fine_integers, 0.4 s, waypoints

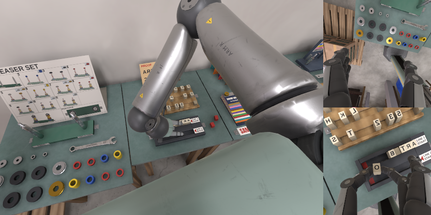R 394 -156 888, 34 -27 -90, -49 -87 8, 13, tips 0 -16 145, 23 78 145, 0 14 146, -23 84 143. L 347 445 1176, 0 0 -100, 0 -100 0, 126, tips 0 76 145, 23 -74 147, 0 -74 147, -23 -74 147. Base. Head -23 56. Camera 119 -25 1509, 51 -22 -83, -39 -92 0
39422,-15598,88792,28075,-7034,6040,1270,0,-1645,14451,2303,7785,14532,0,1395,14602,-2303,8422,14299,34729,44501,117650,31388,-30,-50,12610,0,7573,14486,2303,-7409,14653,0,-7409,14653,-2303,-7409,14653,0,0,0,-4024,9777

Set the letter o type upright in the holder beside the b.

39538,-15633,88472,28082,-7037,6033,11,0,-713,14023,2303,7748,14548,0,-79,14037,-2303,8823,14072,34725,44454,117673,31396,-39,-32,12610,0,7573,14486,2303,-7409,14653,0,-7410,14653,-2303,-7410,14652,-6,-9,0,-3997,9769
